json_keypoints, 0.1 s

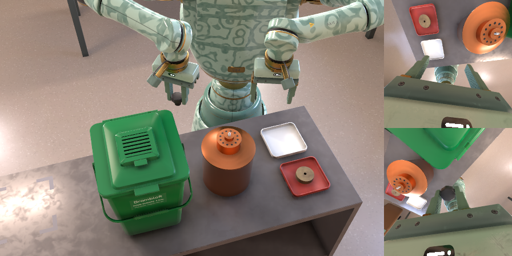R 472 -169 275, -1 0 -100, -31 -95 0, 32. L 454 84 267, 1 -1 -100, -1 -100 1, 88. Base. Camera 1278 -60 1131, -63 -6 -77, -6 100 -2
{"right": {"points": [472.8, -169.4, 395.0, 479.7, -144.5, 275.0, 463.5, -193.9, 275.1]}, "left": {"points": [452.3, 85.2, 387.0, 453.0, 29.7, 267.8, 454.2, 137.3, 266.3]}, "base": [0.0, 0.0, 0.000]}

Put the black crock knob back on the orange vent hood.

{"right": {"points": [495.1, -121.3, 395.5, 501.2, -100.5, 275.6, 488.1, -140.4, 275.4]}, "left": {"points": [422.9, 123.6, 388.6, 422.5, 68.7, 269.1, 423.7, 176.2, 268.1]}, "base": [0.0, 0.1, 0.000]}
